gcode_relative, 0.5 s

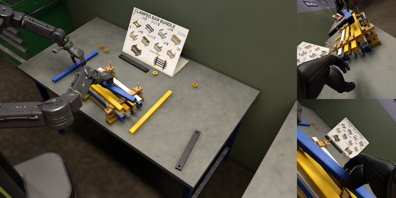R 606 -73 190, 14 3 -99, 88 45 14, 20, tips 13 24 104, 20 56 105, 5 56 105, -8 36 47, -19 35 43. L 540 256 102, 0 0 -100, -70 71 0, 33, tips 12 -16 105, 20 -61 105, 5 -62 106, -8 -34 55, -18 -33 50. Base. Camera 370 -1056 1190, 28 60 -75, 89 -45 -2

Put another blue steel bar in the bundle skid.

T1 G91 G1 X0.4 Y31.9 Z-22.8 A2.5 B-2.9 C-5.9 S5.4
T2 G91 G1 X-7.8 Y78.8 Z-34.0 A-0.2 B0.1 C-16.8 S32.3
